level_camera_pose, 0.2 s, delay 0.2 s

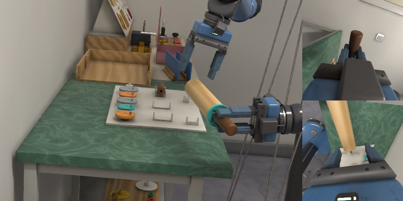R 146 265 1285, -25 97 2, -95 -24 -20, 74. L 193 335 1078, -99 8 -7, -8 -99 -10, 27. Base. Camera 476, 2 27 96, 100 -9 0
R537566571475597502405476480074 L548584519401508493492401490027 B500500500

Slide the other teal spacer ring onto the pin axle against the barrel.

R521566590484599502402484486074 L548584519401508493493401489000
